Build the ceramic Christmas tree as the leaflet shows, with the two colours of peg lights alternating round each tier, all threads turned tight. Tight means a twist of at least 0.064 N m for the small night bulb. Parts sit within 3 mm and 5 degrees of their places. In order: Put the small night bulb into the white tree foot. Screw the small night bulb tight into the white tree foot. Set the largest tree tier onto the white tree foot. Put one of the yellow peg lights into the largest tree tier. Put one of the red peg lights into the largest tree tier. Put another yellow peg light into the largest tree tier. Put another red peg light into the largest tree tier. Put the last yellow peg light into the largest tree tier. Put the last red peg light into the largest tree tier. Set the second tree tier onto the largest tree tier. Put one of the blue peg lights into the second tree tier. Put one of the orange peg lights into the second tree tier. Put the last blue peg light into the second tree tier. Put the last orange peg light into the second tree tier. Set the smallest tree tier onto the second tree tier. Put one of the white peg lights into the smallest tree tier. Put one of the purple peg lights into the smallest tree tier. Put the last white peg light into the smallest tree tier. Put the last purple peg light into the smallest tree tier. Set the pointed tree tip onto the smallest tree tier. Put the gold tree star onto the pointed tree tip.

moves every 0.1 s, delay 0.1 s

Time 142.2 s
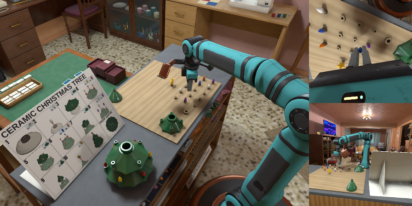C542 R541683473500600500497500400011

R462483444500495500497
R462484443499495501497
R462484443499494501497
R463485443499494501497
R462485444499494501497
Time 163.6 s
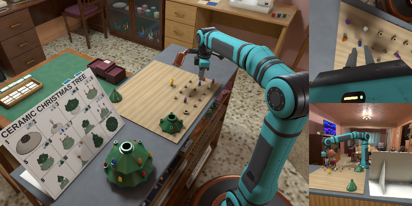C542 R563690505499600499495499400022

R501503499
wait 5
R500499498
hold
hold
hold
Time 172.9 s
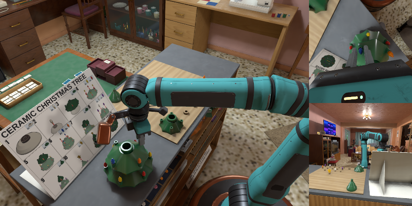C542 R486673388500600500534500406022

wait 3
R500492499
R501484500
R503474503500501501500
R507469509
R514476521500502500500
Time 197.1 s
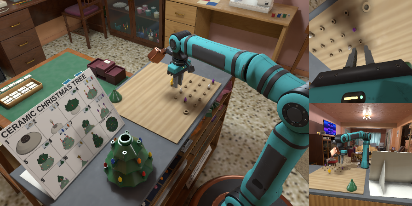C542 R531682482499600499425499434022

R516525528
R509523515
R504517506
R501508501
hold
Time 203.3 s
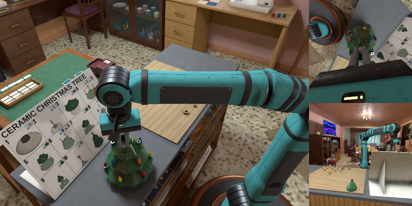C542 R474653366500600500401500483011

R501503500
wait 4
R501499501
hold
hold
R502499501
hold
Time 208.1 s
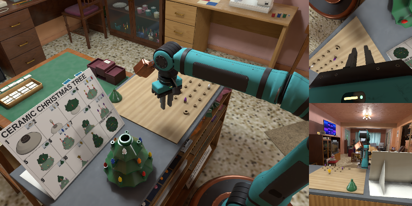C542 R513668429499600499416499446022

R533521556502491500500
R534520555502490499500
R534521555501490499500
R533521555501490499500
R532521553501491500500
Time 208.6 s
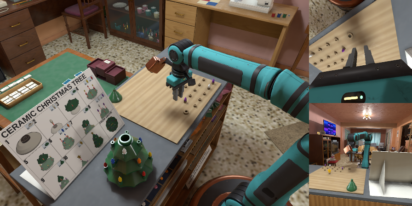C542 R529678455500600499425499434022

R530520550501491500500
R524523539501493500500
R517525528501495499500
R510523514
R505517506
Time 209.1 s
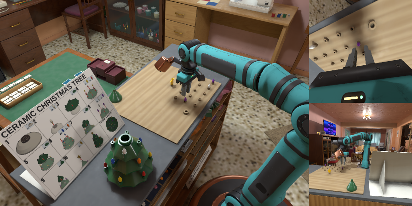C542 R539688470500600500432499427022

R502509501
hold
hold
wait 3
R500499498
hold
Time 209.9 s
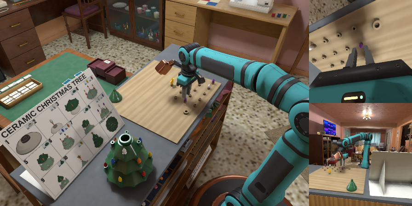C542 R539691471500600500432500427022

hold
hold
R500503499
R501508499
R501513499
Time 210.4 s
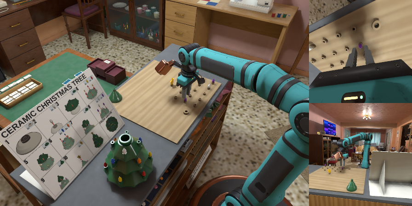C542 R539692471500600500432500427022

R501516499
R500514499
R500510499
hold
hold
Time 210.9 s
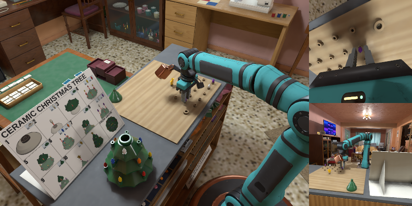C542 R539698471500600500432500427022

hold
R501499499500500500487
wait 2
R500499499500500500497
hold
R500499499500500500497
R501499499500500500497
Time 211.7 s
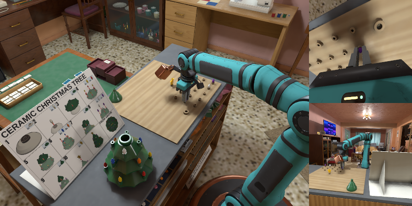C542 R539698470500600500432500427011

R501499499500500501497
R501499499500500501497
hold
hold
R500492499
R500483498
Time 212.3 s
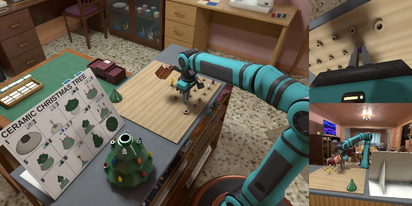C542 R539697470499600500432499427011

R496471491500498500500
R491464481500496500500
R482464465500493500500
R476469453500491500500
R471473445500490500500
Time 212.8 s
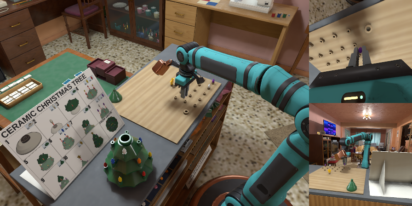C542 R534684461500600500437500422011

R470475443500489500500
R469475442500489500500
R470475442500488501500
R469476442499489501500
R470476442499489501500
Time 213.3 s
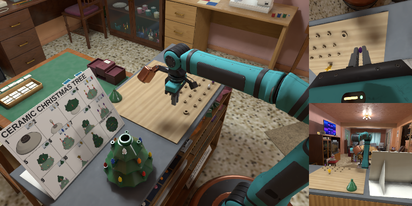C542 R520674437500600501451501413011

R469476442499489500500
R470476442499489500500
R470476442499489500500
R470476442499489501500
R469475442499488501500
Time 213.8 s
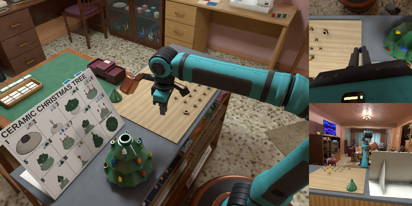C542 R506664412500600501467501406011

R469475442499488501500
R469475442499489500500
R470476443498489500500
R472478446498490500500
R475481452499491501500
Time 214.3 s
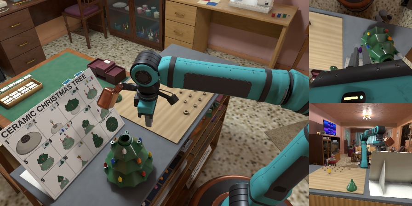C542 R493654390500600501482501402011

R480491461499493501500
R485502471499495500500
R492509483499497500500
R496511492
R500508498
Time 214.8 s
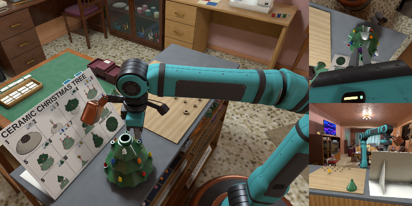C542 R485653376500600500491500400011

hold
hold
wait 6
R501502500
R502506500
R502508500
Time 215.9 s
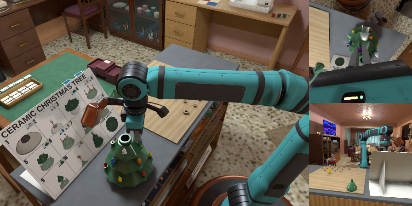C542 R485655376500600500491500400011

R502508500
R501507500
R501506500
hold
hold
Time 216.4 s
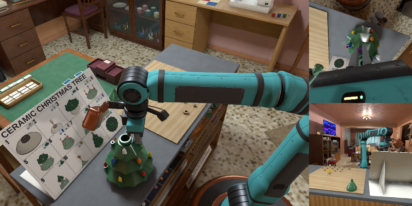C542 R485659377500600500491500400011

hold
R501499500500500500511
hold
hold
hold
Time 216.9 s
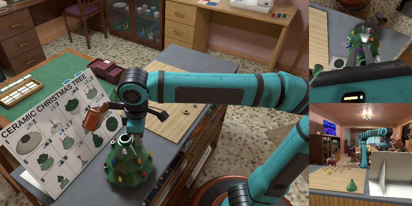C542 R485659377500600500491500400022

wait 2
R501492499
R501484500
R503474503
R507471508500501500500
R515479519500503500500
R523492531500505500500
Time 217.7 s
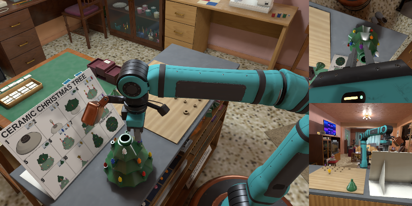C542 R486651378500600500490500400022

R531504542500506500500
R536511548500507500500
R538514552500508500500
R538515553501508500500
R538516553501508500500
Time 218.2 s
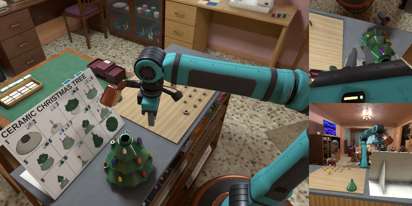C542 R500654397500600499480499402022

R538516553501508500500
R539516553501508500500
R538516554501508500500
R538516553502508499500
R539516553501508499500
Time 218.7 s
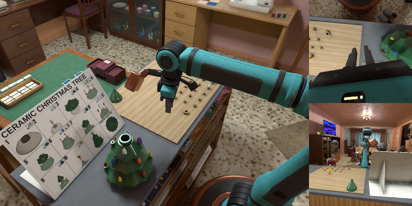C542 R517661419499600499468498405022

R539516553501508499500
R539515554501508500500
R538516554502508499500
R539516553502508499500
R538516553501508499500
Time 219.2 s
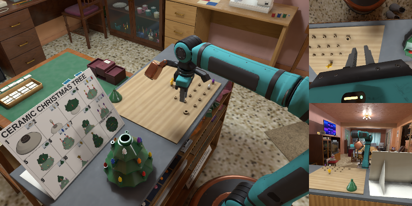C542 R534668442499600499457499410022

R539516553501508499500
R538515554501508499500
R539515554501508499500
R538516554501508499500
R539516553501508499500
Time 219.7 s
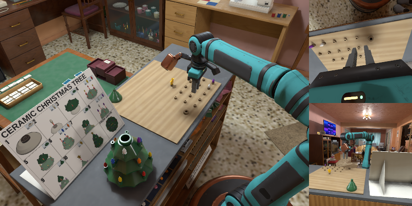C542 R550675465499600499446499416022

R538516553501508499500
R538516553501508499500
R537515552501508499500
R535516548501508499500
R529519539501506500500
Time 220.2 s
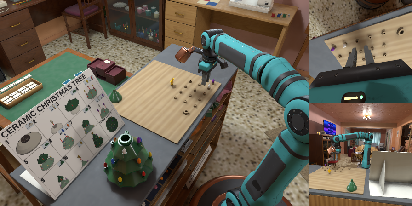C542 R567682487499600499436499423022

R521521527501504500500
R511519515
R505515506501501499500
R502508501
R501503499
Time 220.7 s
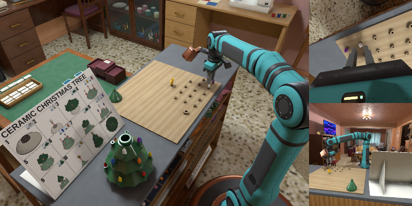C542 R574690497499600500432499426022

hold
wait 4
R500499498
hold
hold
hold
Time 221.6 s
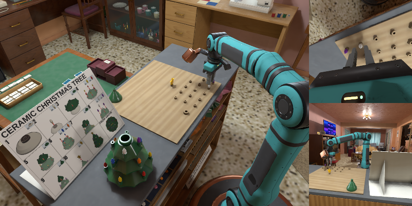C542 R574691497500600500432500427022

R500502499
R501507499
R501512499
R501515499
R500513498
R500510498
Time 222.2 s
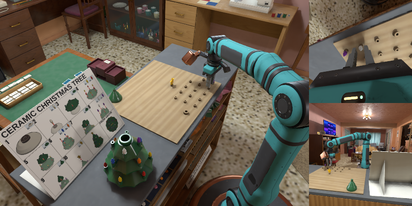C542 R574696497500600500432500427022

R500505499
hold
hold
R501499499500500500487
hold
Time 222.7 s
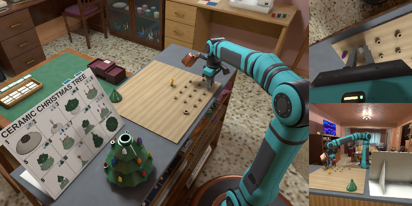C542 R574698497500600500432500427021

hold
R500498499500500500497
hold
R500498499500500500497
R501499498500500500497
R501499498500500500497
R501499499500500500497
R500499499500500500497
R500499499500500500497
R500499499500500500497
R501497499500500500497
R501491499500500500497
